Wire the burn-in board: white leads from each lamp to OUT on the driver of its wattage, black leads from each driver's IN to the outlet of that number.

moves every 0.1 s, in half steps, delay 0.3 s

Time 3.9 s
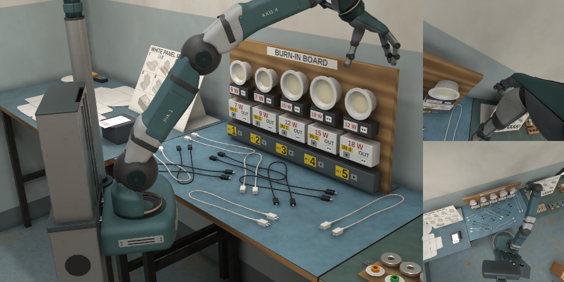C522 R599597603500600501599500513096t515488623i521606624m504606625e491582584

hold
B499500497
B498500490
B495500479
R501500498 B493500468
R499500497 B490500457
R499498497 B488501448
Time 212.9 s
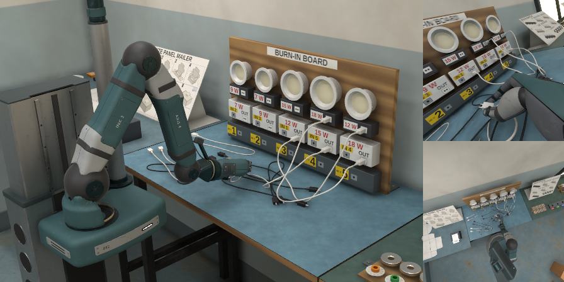C522 R518688653529537588595499469002t515534625i516557626m507545563e453588600

hold
hold
hold
hold
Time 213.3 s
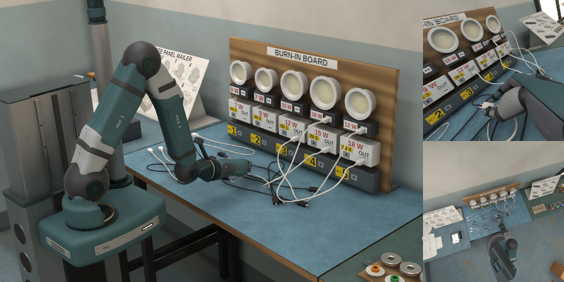C522 R518688653529537588595499469002t515534625i516557626m507545563e453588600

hold
R517456477497506501500
R534412453495512502500
R542386439493514502500
R544388438492514504500
R548392439492516504500
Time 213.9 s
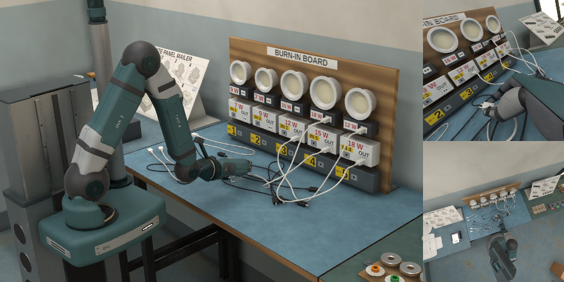C522 R518688653529537588595500469002t515534625i516557626m507545563e450586598

R550394435492516504500
R557398432490516505500
R564404430490516505500t501523492
R571412428492516505500
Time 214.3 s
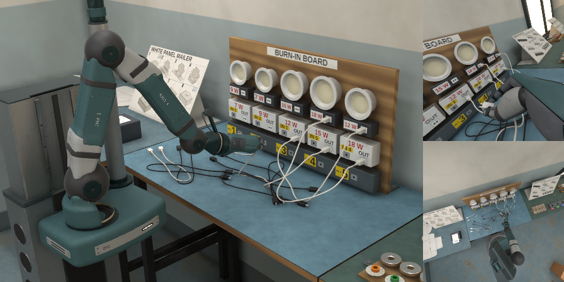C522 R528663640538542582591500458003t515533625i516558626m507545563e431576583

R577422426491516507500
R586434423491516507500
R595446422489516507500
R604464421491514507500
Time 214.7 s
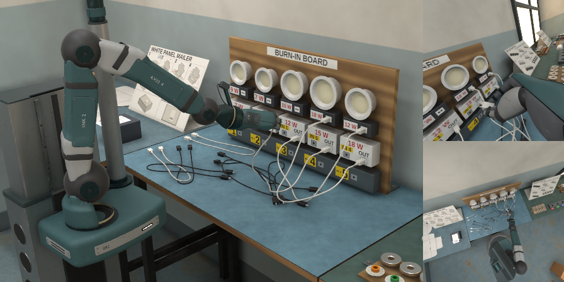C522 R541643626545548575586500448003t515533625i516558626m507545563e421574577

R609482423491514507500
R614502427491512507500
R615520432491510507500
R615538438493508508500
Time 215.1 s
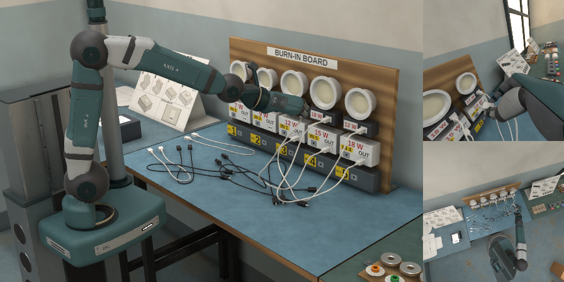C522 R560632612550556566580501440003t514533625i516558626m507545563e428575577

R613552444493506508500
R611560449493506506500
R601560452493504506500
R565540469t504524492
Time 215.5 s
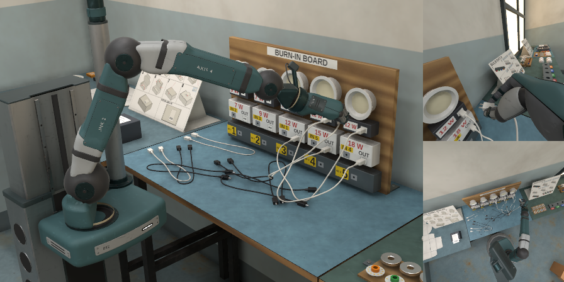C522 R583635599550563559575502434003t513533625i516558626m507545563e449582578

R525518484
hold
hold
hold
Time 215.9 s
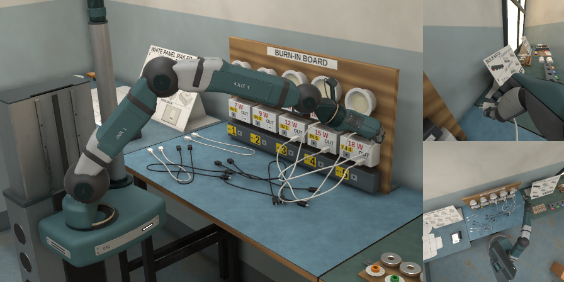C522 R603646590548568555573503432003t514533625i516558626m507545563e468594576

hold
hold
B499500500
B492500500
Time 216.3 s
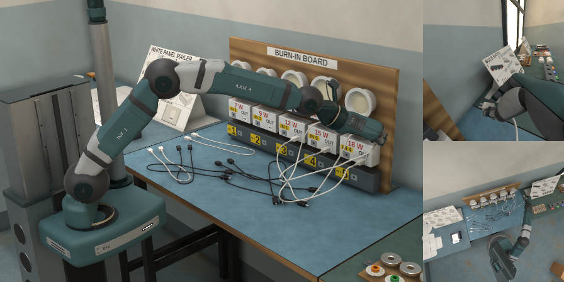C522 R603646590549568555573502432003t515533626i516558626m507545563e468594576

B482500500
R497498503500500500500 B470500500
B460500500
B451500500
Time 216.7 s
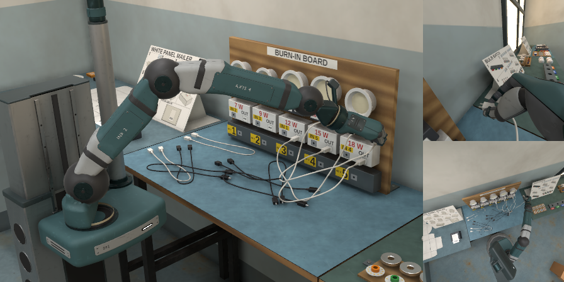C522 R603647590549568555573502432003t515533626i516558626m507545563e467594577

B443500500
R500498500 B437500500
B432500499
B429500499
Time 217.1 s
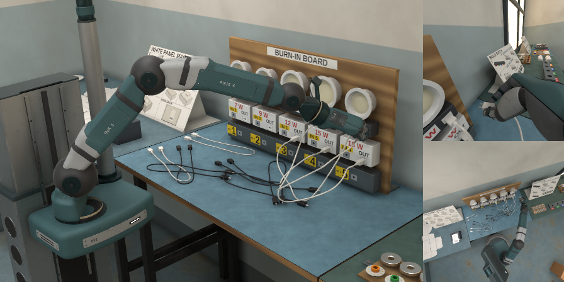C522 R592647601549568555573502432003t515533626i516558626m507545563e457594588

B429500499
B430500500
B433500500
B437500500
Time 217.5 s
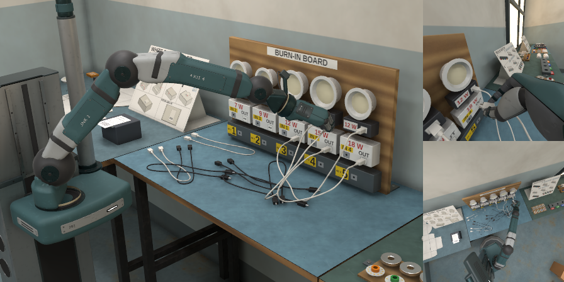C522 R575646618549568555573502432003t515533626i516558626m507545563e437594607

B444500500
Rt503524491i503480492 B452500500
B462500499
B472500499
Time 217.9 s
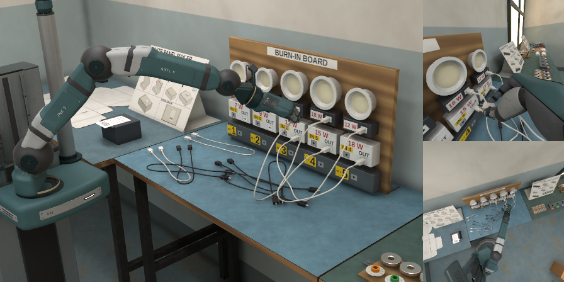C522 R555646638549568555573502432003t515533626i516558626m507545563e418594627

B483500500
hold
hold
hold
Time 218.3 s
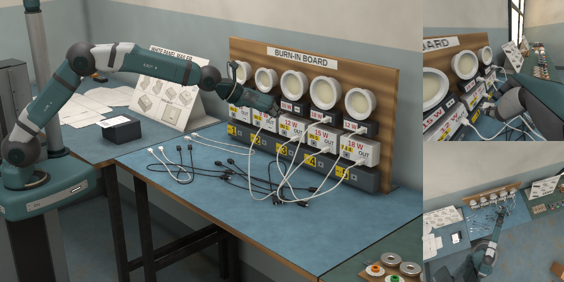C522 R542646651549568554573502432002t515534625i516558626m507545563e406594638

hold
hold
hold
hold
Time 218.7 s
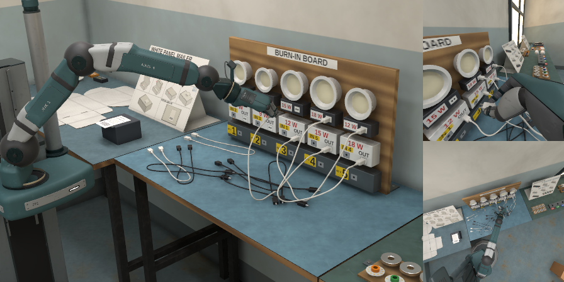C522 R540646652549568555573502432001t515535625i516558626m507545563e405594639

R534494523500496500500
R564494545500494500500
R568510553500494500500
R548524543501494498500
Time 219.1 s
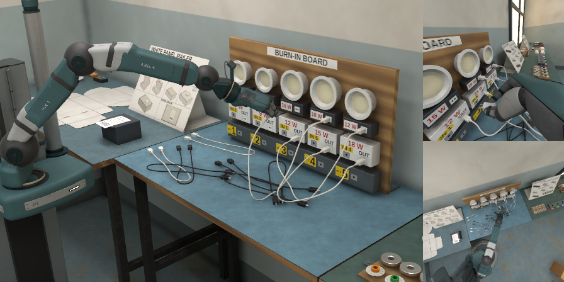C522 R540646653549568555573502432001t515535625i516558626m507545563e405594639

R532524535501496498500
R528524528501496498500
R525514524
R519506518500498500500
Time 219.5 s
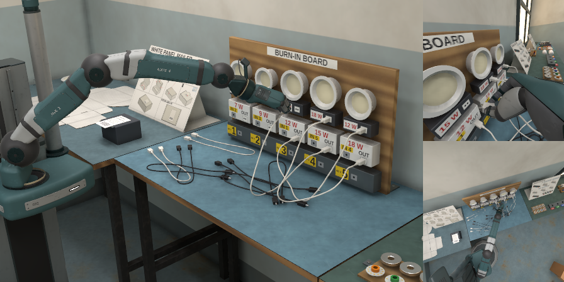C522 R551648662546568557576502435001t515536625i516558626m507545563e416605643

R511500510
hold
R500498500501500498500
hold
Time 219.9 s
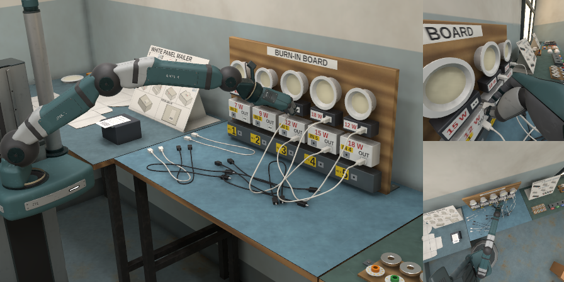C522 R556651667545568558577502437001t515536625i516558626m507545563e421612645

R501500498
hold
hold
hold
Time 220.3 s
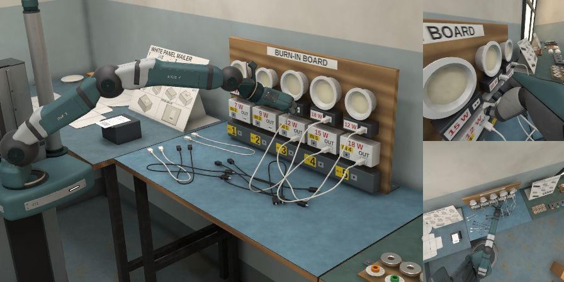C522 R557651668545568558577502437001t515536625i516558626m507545563e421613645

hold
hold
hold
hold
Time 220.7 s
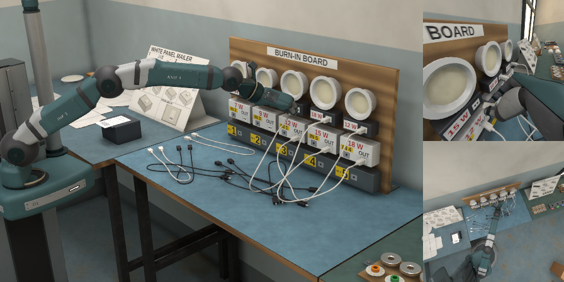C522 R557651667546568558577502437000t514536625i516558626m507545563e421613645

hold
hold
hold
hold
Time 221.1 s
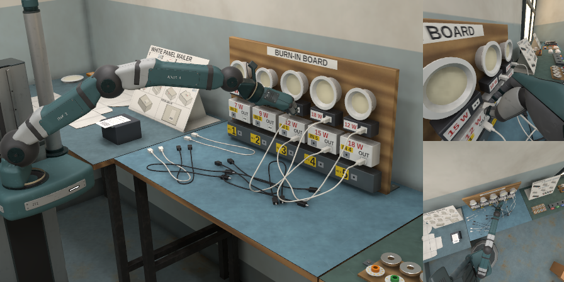C522 R557651667546568558577502437000t514536625i516558626m507545563e421613645

R488494491
R477490483500502500500
R468486477
R472488479500502500500
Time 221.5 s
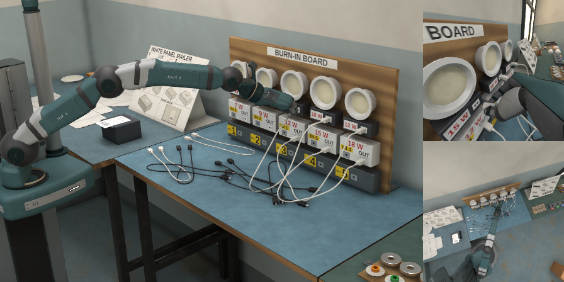C522 R557651667546568558577502437000t514536625i516558626m507545563e421613645

R481492487499502502500
hold
hold
hold
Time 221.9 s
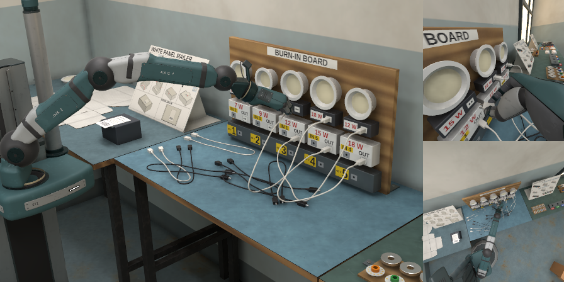C522 R553649664547568557577502436000t514536625i516558626m507545563e416606643

hold
hold
R461532484501502498500
R425562468501506496500
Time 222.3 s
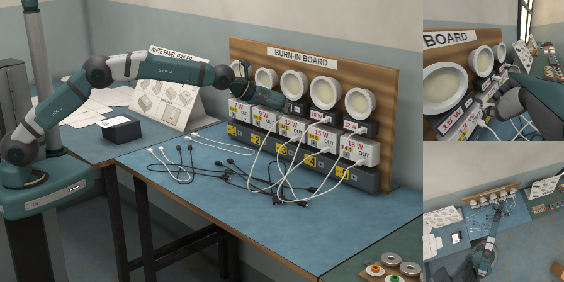C522 R551648663546568557576502435000t514536625i516558626m507545563e416605643

R401576457504508495500
R403578458503508497500
R406582461501506498500
R406578461501506498500
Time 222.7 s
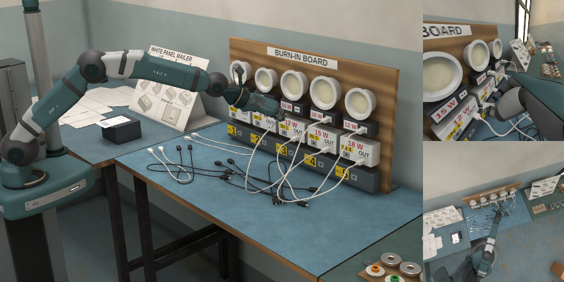C522 R544655660548567556575501434001t514536625i516558626m507545563e410599642

R405578458501508496500
R404580460503508497500
R406580461503508499500
R413578464503508499500
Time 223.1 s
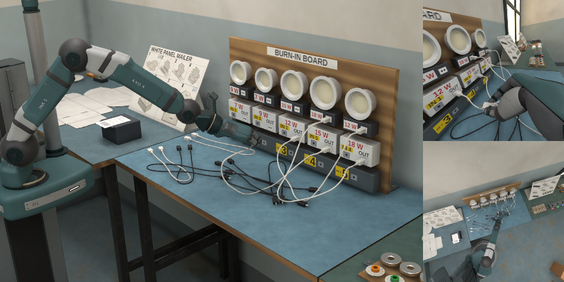C522 R525670651553564555572500430001t515536625i516559626m507545563e401591639

R438572473501506498500
R463564484
R485554494500502500500
R494544498
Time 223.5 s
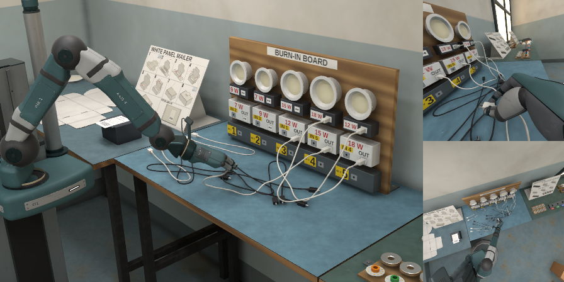C522 R506686643558562553567500426002t515535625i516559627m507545563e398589636

R499526497
hold
R500500500t501521492i504476491
hold
